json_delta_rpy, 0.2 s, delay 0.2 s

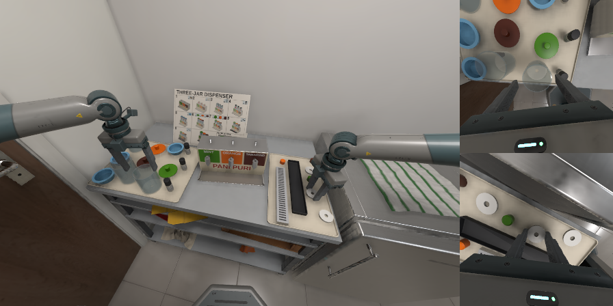R 521 -337 20, 0 0 -100, -99 -15 0, 46. L 537 371 132, 0 0 -100, 4 -100 0, 100. Base. Head 2 42. Camera 138 3 583, 74 3 -67, 4 -100 0

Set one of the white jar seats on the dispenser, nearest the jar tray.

{"right": {"position": {"x": 2.3, "y": 33.9, "z": 29.2}, "rotation": {"roll": 0.1, "pitch": -0.1, "yaw": 3.8}, "grip": 0.34}, "left": {"position": {"x": -0.1, "y": -0.3, "z": 0.2}}}
